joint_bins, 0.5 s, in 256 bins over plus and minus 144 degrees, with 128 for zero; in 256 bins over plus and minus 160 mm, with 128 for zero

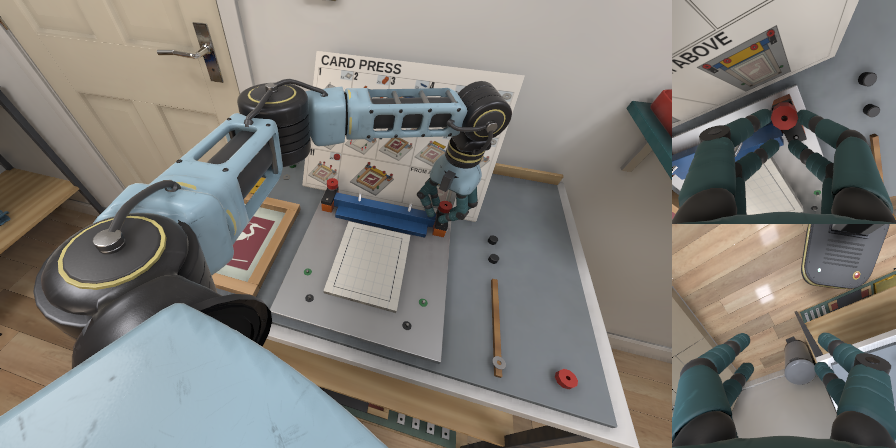R joints 143 91 -133 133 97 -98 -54, 336 -325 152, 0 0 -100, -13 99 1, 70, tips 19 -43 131, 19 43 131, -19 43 131, -19 -43 131. L joints 83 39 -86 79 -95 89 -44, 554 215 75, 0 0 -100, 11 -99 0, 24, tips 18 20 130, 19 -20 131, -19 -13 129, -19 13 128. Torso joints 639. Base. Head 47 50. Camera 106 55 535, 44 47 -77, 73 -68 0

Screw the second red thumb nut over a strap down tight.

128 128 128 128 128 128 128 160 128 128 128 128 128 128 128 128 128 128 128 128 128 128 128 127 128 128 97 15 128 122 127 128 137 126 128 136 126 128 120 126 128 128 128 128 128 128
